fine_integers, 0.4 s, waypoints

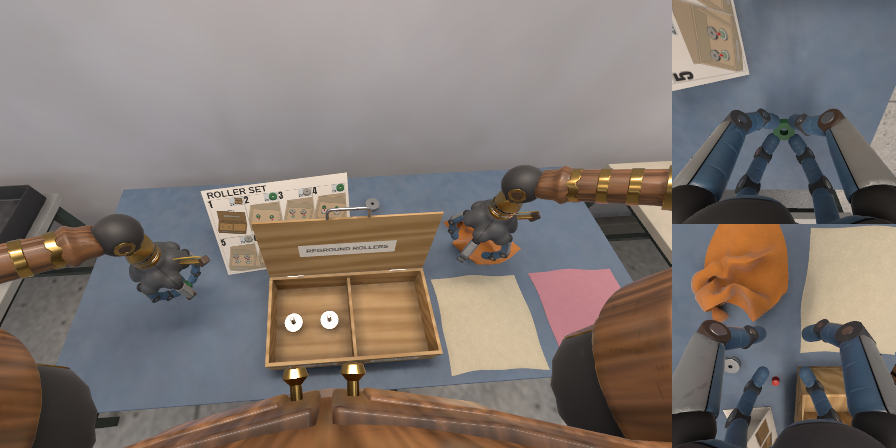R 471 -432 148, -1 0 -100, -71 71 1, 76, tips 0 -48 179, 48 0 179, 0 48 179, -48 0 179. L 401 391 153, 0 0 -100, -71 -71 0, 25, tips 0 22 179, 22 0 179, 0 -23 179, -23 0 178. Base. Camera 103 -5 923, 52 -4 -86, -7 -100 0
47121,-43205,14823,11983,-28999,-61,7588,0,-4778,17904,4778,-16,17859,-9,4771,17878,-4789,31,17890,40081,39136,15275,29038,-11987,9,2546,0,2211,17860,2190,18,17862,17,-2295,17943,-2342,7,17793,0,0,0

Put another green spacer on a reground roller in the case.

55685,-43233,14852,12005,-29031,19,7599,0,-4785,17902,4757,-16,17842,-9,4781,17872,-4800,33,17884,37012,32846,15319,29001,-11980,-7,1104,0,1020,17219,593,127,16979,133,-487,17037,-878,-84,17086,-1,1,1
